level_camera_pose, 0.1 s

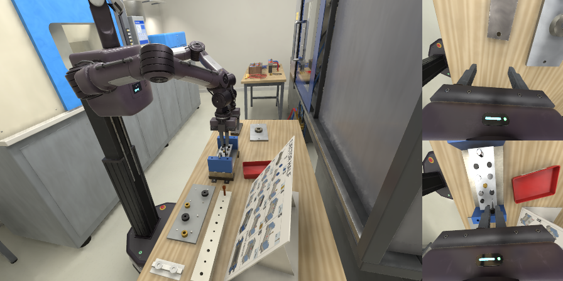R 15 463 791, -1 100 -5, 97 0 -25, 10. L 68 534 1098, 0 100 0, 97 0 -24, 72. Base. Camera 624, -5 49 87, 99 10 0
R504616448499600495597500475010 L517634525500600500597500476072 B500500500

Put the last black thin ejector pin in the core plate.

R504617448499600495597500475000
